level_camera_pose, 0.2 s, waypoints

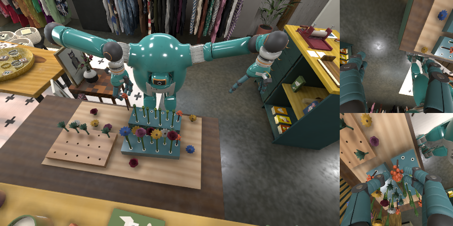R -200 569 543, -1 100 0, 49 0 87, 28, tips 0 -23 145, 12 22 146, -12 22 146. L 388 500 537, 0 100 0, -100 0 -7, 126, tips 0 75 145, 12 -74 147, -12 -74 147. Base. Camera 823, 4 79 61, 100 -5 0
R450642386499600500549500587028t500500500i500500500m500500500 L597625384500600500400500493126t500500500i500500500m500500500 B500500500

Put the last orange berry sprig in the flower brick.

R457648390500600500549500587013t500507498i500495499m500493498
